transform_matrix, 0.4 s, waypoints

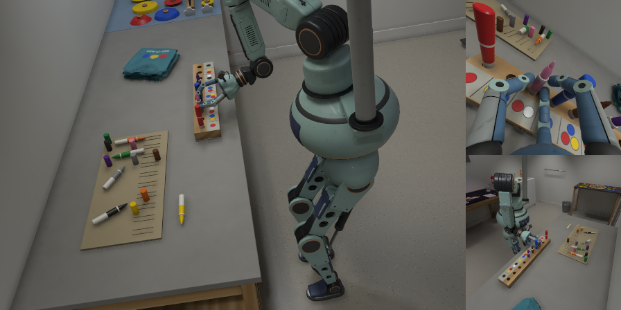R 385 -196 852, 92 20 -33, 20 -98 -4, 20, tips 0 -25 148, 14 8 144, -9 8 145. Base. Camera 226 1161 1720, 4 -77 -64, -99 5 -13
matrix: 0.327 0.202 0.923 0.385 0.029 -0.978 0.204 -0.196 0.944 -0.040 -0.326 0.852; gripper: 0.020; thumb: 0.000 -0.025 0.148; index: 0.014 0.008 0.144; middle: -0.009 0.008 0.145
base: 0.000 0.000 0.000

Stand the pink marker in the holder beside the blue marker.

matrix: 0.384 0.186 0.904 0.377 0.038 -0.982 0.186 -0.196 0.922 -0.037 -0.384 0.879; gripper: 0.038; thumb: 0.000 -0.026 0.146; index: 0.021 0.013 0.146; middle: -0.026 0.014 0.146
